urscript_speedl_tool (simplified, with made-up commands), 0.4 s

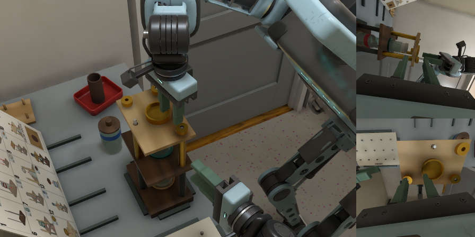R -21 742 663, 0 100 0, -61 0 79, 36. L 32 794 544, -64 0 77, 1 -100 1, 36. Camera 1066, -1 75 66, 100 1 0

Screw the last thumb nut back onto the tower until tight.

right: speedl(in_tool([0.041, 0.147, -0.004, 0.00, -0.01, -1.83]), a=5)
right: rq_move(172)
left: speedl(in_tool([0.000, 0.000, 0.000, 0.00, 0.00, 0.00]), a=5)
left: rq_move(172)
